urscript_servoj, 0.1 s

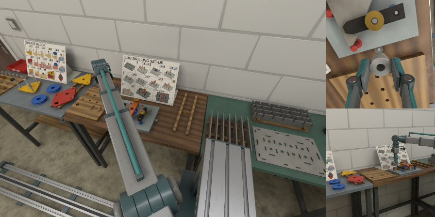R joints 47 97 111 111 1 -97 147, 510 -497 138, 1 0 -100, 25 97 1, 32. Torso joints 674. Base. Camera -21 93 786, 20 -67 -72, -96 -29 0
servoj([0.8273, 1.6911, 0.111, 0.111, 0.0090, -1.6882, 2.5648])
rq_move(169)
set_torso([0.674])
set_base([0.000, 0.000, 0.0000])

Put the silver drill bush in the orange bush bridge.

servoj([0.9100, 1.7048, 0.091, 0.091, 0.0050, -1.7057, 2.4820])
rq_move(193)
